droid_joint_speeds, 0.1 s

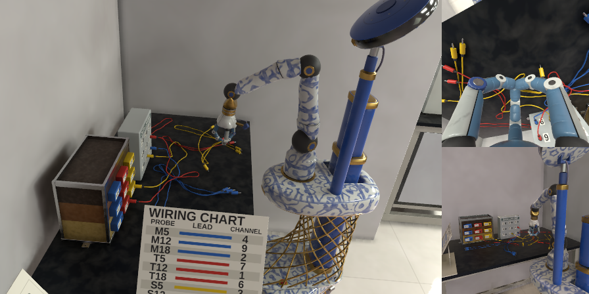R joints -19 2 -35 121 2 53 -45, 405 -94 119, 8 -1 -100, 88 47 6, 0, tips 0 -7 134, 6 4 133, -8 4 134. Torso joints 468. Base. Camera 710 1411 990, -17 -85 -50, -99 15 7

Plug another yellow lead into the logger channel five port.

[0.17, 0.13, -0.09, 0.23, 0.12, -0.25, -0.34, 1.00, 0.000, 0.000, 0.000, 0.000, 0.000, 0.000, 0.000, 0.000, 0.000, 0.000, 0.000, 0.000, 0.00]
